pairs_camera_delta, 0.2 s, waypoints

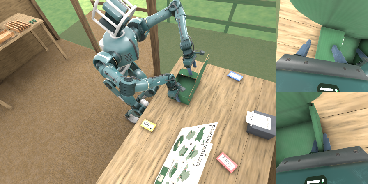R 294 54 1051, 49 68 55, -53 73 -44, 10. L 396 -161 1070, 44 65 62, -52 75 -41, 70. Base. Camera 1744, -16 -57 -80

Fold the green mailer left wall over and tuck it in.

R: position x=+2 y=+4 z=+6 rotation rx=-1.1 ry=+0.4 rz=-0.1 grip=-1 | L: position x=+4 y=+29 z=+23 rotation rx=-1.3 ry=+2.1 rz=-1.3 grip=+1 | base forward=+0 left=+0 turn_left=+0.0
